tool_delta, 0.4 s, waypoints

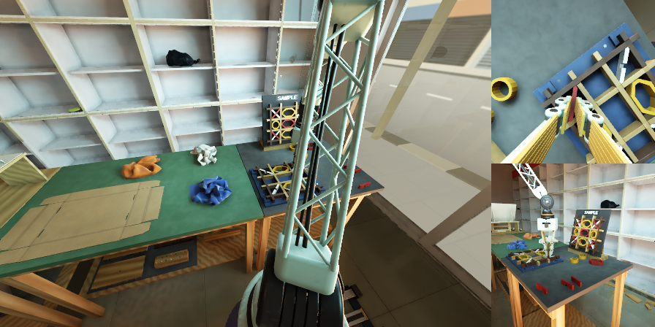R 296 593 773, 0 100 0, -50 0 -86, 15. Base. Camera 651, 0 61 79, 100 0 0

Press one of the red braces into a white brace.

R500500503500500500508 B500500500
